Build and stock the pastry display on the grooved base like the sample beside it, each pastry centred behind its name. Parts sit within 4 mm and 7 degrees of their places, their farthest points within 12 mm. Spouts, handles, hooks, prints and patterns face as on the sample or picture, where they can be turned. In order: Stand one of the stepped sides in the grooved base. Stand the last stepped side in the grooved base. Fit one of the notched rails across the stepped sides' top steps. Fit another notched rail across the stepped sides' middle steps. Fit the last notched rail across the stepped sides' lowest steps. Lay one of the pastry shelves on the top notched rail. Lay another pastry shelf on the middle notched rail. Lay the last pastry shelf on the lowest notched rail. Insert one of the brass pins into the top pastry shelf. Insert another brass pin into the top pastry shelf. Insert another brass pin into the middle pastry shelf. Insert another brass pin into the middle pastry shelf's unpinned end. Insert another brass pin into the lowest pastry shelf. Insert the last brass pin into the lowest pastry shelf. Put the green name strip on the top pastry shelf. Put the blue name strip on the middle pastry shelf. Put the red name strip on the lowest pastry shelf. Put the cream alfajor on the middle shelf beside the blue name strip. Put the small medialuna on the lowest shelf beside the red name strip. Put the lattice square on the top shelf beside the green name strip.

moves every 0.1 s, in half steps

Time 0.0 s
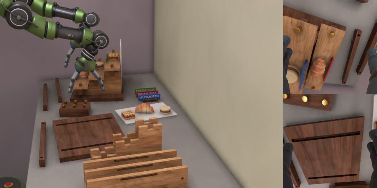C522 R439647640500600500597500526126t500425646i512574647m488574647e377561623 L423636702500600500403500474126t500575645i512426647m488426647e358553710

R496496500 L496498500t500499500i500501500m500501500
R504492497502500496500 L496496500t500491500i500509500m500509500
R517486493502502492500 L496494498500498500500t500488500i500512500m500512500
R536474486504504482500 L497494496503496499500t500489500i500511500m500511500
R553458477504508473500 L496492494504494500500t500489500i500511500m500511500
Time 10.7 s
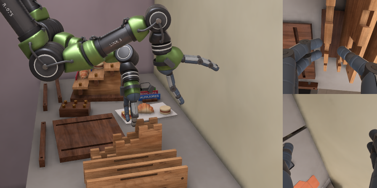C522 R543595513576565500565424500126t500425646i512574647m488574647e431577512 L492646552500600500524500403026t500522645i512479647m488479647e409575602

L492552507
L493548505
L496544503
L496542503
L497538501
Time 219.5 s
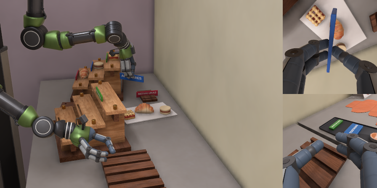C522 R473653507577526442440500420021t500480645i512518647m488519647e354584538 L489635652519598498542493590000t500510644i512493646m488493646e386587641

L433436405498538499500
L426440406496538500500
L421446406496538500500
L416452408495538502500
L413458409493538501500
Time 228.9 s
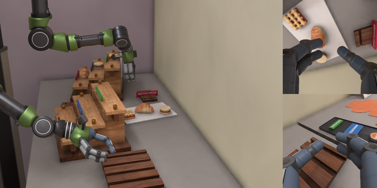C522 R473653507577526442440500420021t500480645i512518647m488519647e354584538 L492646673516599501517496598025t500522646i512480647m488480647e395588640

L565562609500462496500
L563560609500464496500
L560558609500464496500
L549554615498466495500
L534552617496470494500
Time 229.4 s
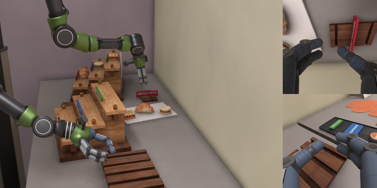C522 R473653507577526442440500420021t500480645i512518647m488519647e354584538 L505659697518598504490497599025t500522646i512480647m488480647e418586647

L518560604496476494500
L507570581497484496500
L505572549499490497500
L507564521
L508552506
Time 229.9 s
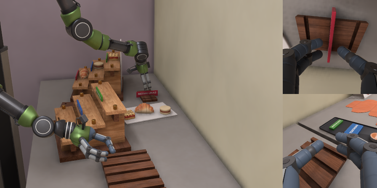C522 R473653507577526442440500420021t500480645i512518647m488519647e353584538 L509674713520598504478500598025t500522646i512480647m488480647e432581658

L506540501
L504524500
hold
hold
hold
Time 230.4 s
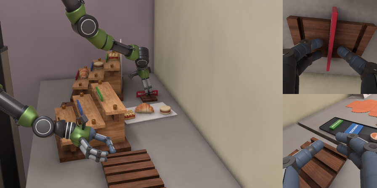C522 R473653507577526442440500420021t500480645i512518647m488519647e353584538 L510679713520598505478500598025t500522646i512480647m488480647e437578660

L498498499
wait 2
L496500498t500495500i500505500m500505500
hold
L496500500t500495500i500505500m500505500
Lt500495500i500505500m500505500
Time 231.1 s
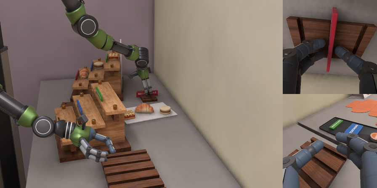C522 R473653507577526442440500420021t500480645i512518647m488519647e353584538 L510680713520598505478500598015t500517646i512484647m488485647e437578660

Lt500495500i500505500m500505500
Lt500495500i500505500m500505500
Lt500495500i500505500m500506500
Lt500495500i500505500m500506500
Lt500499500i500505500m500501500
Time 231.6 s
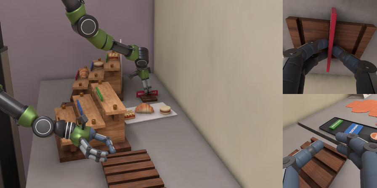C522 R473653507577526442440500420021t500480645i512518647m488519647e353584538 L509680714520598505478500598003t500511646i512490647m488491647e438578660

Lt500492496i500506497m500506497
Lt500484491i500512494m500513493
L498498499t500478487i500516491m500518491
L498484499
L498470499t500480489
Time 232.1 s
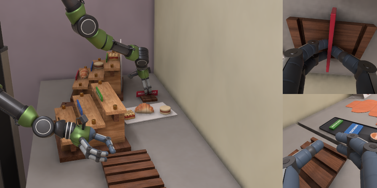C522 R473653507577526442440500420021t500480645i512518647m488519647e353584538 L509679713520598505478500598000t500508644i512491646m488491647e437578660

L498452495t500481490
L498444486499496497500
L502438459499490493500
L501438429498482490500
L491438404495476487500
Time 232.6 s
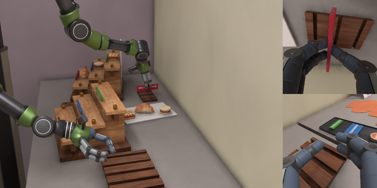C522 R473653507577526442440500420021t500480645i512518647m488519647e353584538 L510668708523597505473501596000t500508644i512491646m488492647e429583654

L476440390493470483500
L461442388489466481500
L452442390487462480500
L446442396485462480500
L445442402484460479500
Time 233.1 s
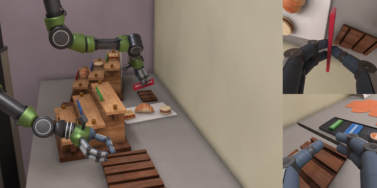C522 R473653507577526442440500420021t500480645i512518647m488519647e353584538 L503655685534594506451512586000t500508644i512491646m488492647e410587644

L447442407484462479500
L450440411482462478500
L453438410482464478500
L454434411480464477500
L452434407478466476500
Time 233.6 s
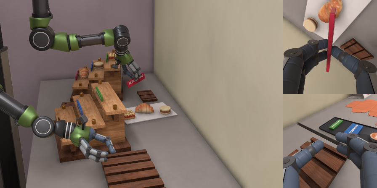C522 R473653507577526442440500420021t500480645i512518647m488519647e354584538 L493642666548588507433531568000t500508644i512491646m488492647e393588640

L448434406478466476500
L441436402478468476500
L434438403475468479500
L424442405473470482500
L418448409473470487500
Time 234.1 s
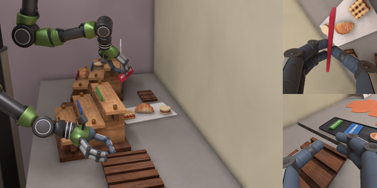C522 R473653507577526442440500420021t500480645i512518647m488519647e354584538 L481629645560580506426552543000t500508644i512491646m488492647e375584644

L410456411473472491500
L401464416473472496500
L394474421472472502500
L388484428474472507500
L386498433475472515500
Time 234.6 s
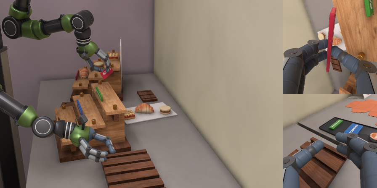C522 R473653507578526442440501420021t500480645i512518647m488519647e354584538 L460621627561579504421560517000t500508644i512491646m488492647e363578659

L384510437477472520500
L386524438482474527500t500482491i500517492m500518491
L389536439486474533500
L396550436491474538500
L404562433496474540500
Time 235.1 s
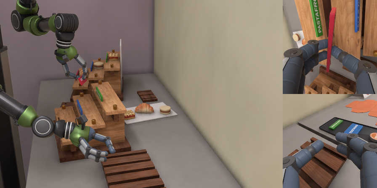C522 R473653507578526442440500420021t500480645i512518647m488519647e354584538 L435626614544590505411544494000t500509644i512491646m488492647e369575676

L413572427502476541500
L424580423507476541500
L437586418511478541500
L451592418514478540500
L470592425514480536500
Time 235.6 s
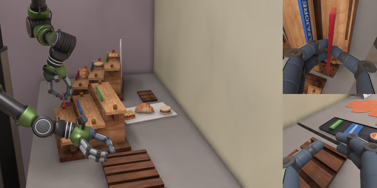C522 R473653507577526442440500420021t500480645i512518647m488519647e354584538 L419643599516598516404519479000t500509644i512491646m488492647e385582669

L484588441511482528500
L494574462507488517500
L498556481
L498534495
L498516499499498502500
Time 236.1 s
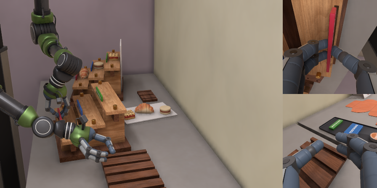C522 R473653507577526442440501420021t500480645i512518647m488519647e354584538 L417657591502597522404508472000t500509644i512491646m488492647e391586657

hold
hold
hold
L497500501503502499500
L497500501505502498500
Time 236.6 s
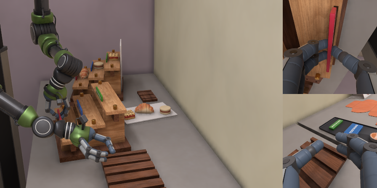C522 R473653507577526442440500420021t500480645i512518647m488519647e354584538 L417658591501597523404508472000t500509644i512491646m488492647e391586657

L496500503506502496500
L497500501508502497500
L496500503508502497500
L497502501507502499500
L497504501
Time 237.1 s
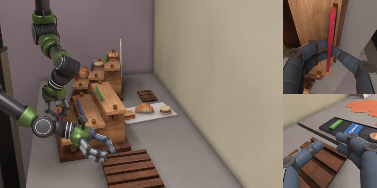C522 R473653507577526442440500420021t500480645i512518647m488519647e354584538 L416658591503596528404511474000t500509644i512491646m488492647e393586656

L497506501
L497508501502500501500
L500508500i500517491m500519490
L501506498
L500502496498500499500
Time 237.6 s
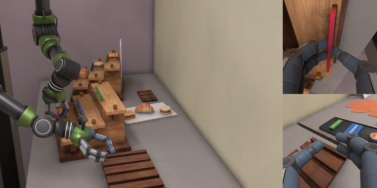C522 R473653507577526442440500420021t500480645i512518647m488519647e354584538 L416660591503596529404511474000t500509644i512492646m488492646e393587655

L501500494
L501500494
L502502496495500497500
L500502500493500496500
L499504502491500496500
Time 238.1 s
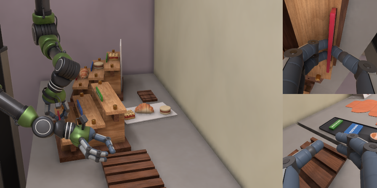C522 R473653507577526442440500420021t500480645i512518647m488519647e354584538 L417660590504597526404511474000t500509644i512492646m488492646e393587655

L498504504492500498500
hold
hold
hold
L498504499
L497510501
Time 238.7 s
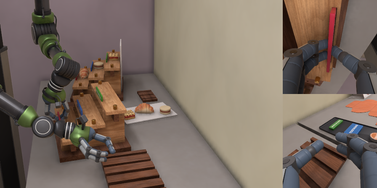C522 R473653507577526442440500420021t500480645i512518647m488519647e354584538 L416661591505597523404511473000t500509644i512492646m488492646e392586657

L497514501
L499514502
L499510502
Lt500483491
L499504502
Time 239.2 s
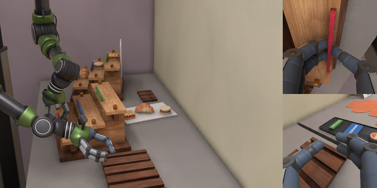C522 R473653507577526442440500420021t500480645i512518647m488519647e354584538 L416663591505597523404511473000t500509644i512492646m488492646e392586657

L499500502
hold
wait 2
Lt500491496i500509496m500510496
Lt500499500i500501500m500501500
Lt500501500i500499500m500499500
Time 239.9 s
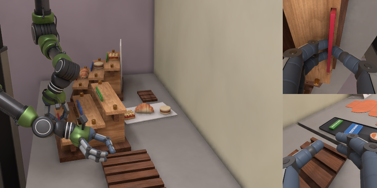C522 R473653507577526442440501420021t500480645i512518647m488519647e354584538 L416662591505597523404511473002t500510645i512491646m488492647e392586657

Lt500502500i500497500m500497500
Lt500504500i500497500m500497500
Lt500508500i500492500m500491500
L500500500
hold
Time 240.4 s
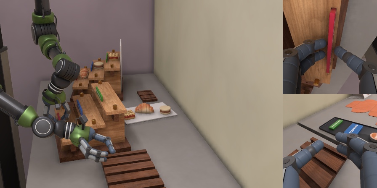C522 R473653507577526442440500420021t500480645i512518647m488519647e354584538 L416663591505597523404511473017t500517645i512484646m488484647e392586657

Lt500503501i500497500
hold
hold
hold
L499484497t500508500i500491500m500492500
L499466493t500517500i500483500m500483500
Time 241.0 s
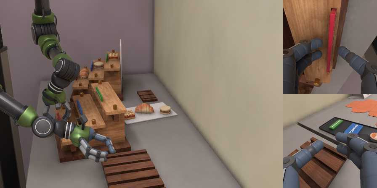C522 R473653507577526442440500420021t500480645i512518647m488519647e354584538 L416661590505597523404511473030t500524646i512477646m488477647e392586657

L499440488500494500500t500520500i500479500m500479500
L502422487498486499500i500485500
L512416490499474497500
L523420494497464496500
L537428498497456496500m500499500
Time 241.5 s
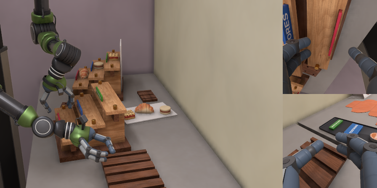C522 R473653507578526442440501420021t500480645i512518647m488519647e354584538 L419646588503598522410512459065t500542646i512459647m488459647e391586658

L548436501495454496500
L558444504495454496500
L564448507495454496500
L567452508495454496500
L570456512495454496500
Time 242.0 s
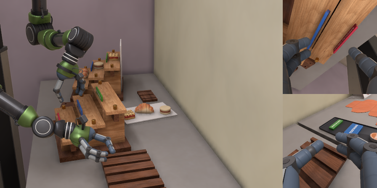C522 R473653507578526442440500420021t500480645i512518647m488519647e354584538 L432634589498598519430512430066t500542646i512459646m488459647e388586655

L574460518496454494500
L574464521496454494500
L575466523495454493500
L576472526495454493500
L577476529496454494500
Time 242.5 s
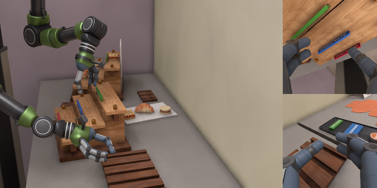C522 R473653507577526442440500420021t500480645i512518647m488519647e354584538 L448627593496599514458511410066t500542646i512459646m488459647e388587650

L575480532496454494500
L575486534496454494500
L574492536496454494500
L573500538498454495500
L572504540499454493500
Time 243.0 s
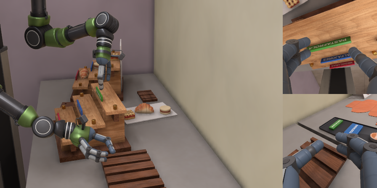C522 R473653507577526442440500420021t500480645i512518647m488519647e354584538 L464625601495599509491509401066t500542646i512459646m488459647e390587645

L571512541498454495500
L572516544498454495500
L571522546500454496500
L570528548500454496500
L570534548502454496500
